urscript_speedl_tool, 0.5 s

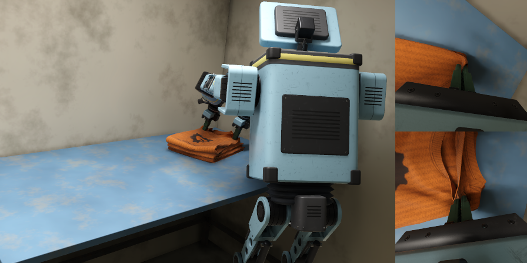R 246 567 1986, -21 95 23, 54 -9 84, 4. L 90 566 2117, -26 92 28, 55 -10 83, 3. Base. Camera 1437, 2 27 96, 100 -8 0

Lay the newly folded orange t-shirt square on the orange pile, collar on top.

speedl(in_tool([0.000, 0.002, -0.001, 0.00, 0.00, 0.00]), a=5) # right
rq_move(214) # right
speedl(in_tool([0.000, 0.002, 0.000, 0.00, 0.00, 0.00]), a=5) # left
rq_move(214) # left
set_base([0.000, 0.000, 0.000])
